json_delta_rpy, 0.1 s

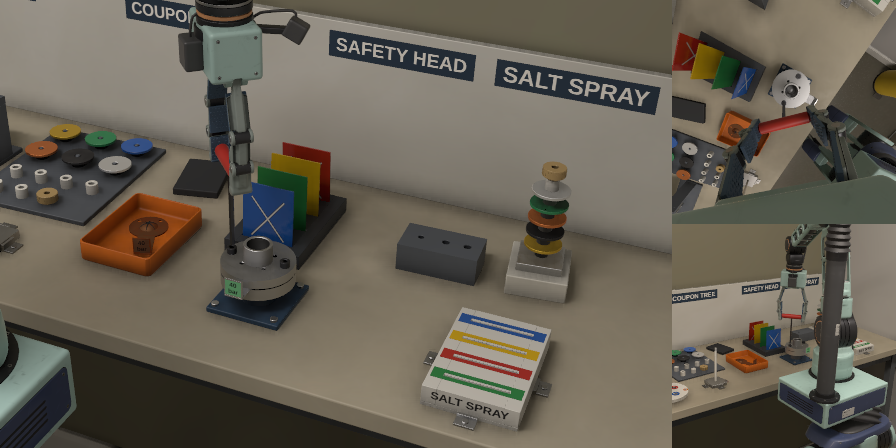R 402 -135 194, 0 -1 -100, -73 -68 0, 78. Base. Camera -578 -643 775, 80 30 -52, 37 -93 3

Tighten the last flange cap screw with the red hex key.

{"arm": {"position": {"x": 0.1, "y": 0.0, "z": -1.4}, "grip": 0.49}}
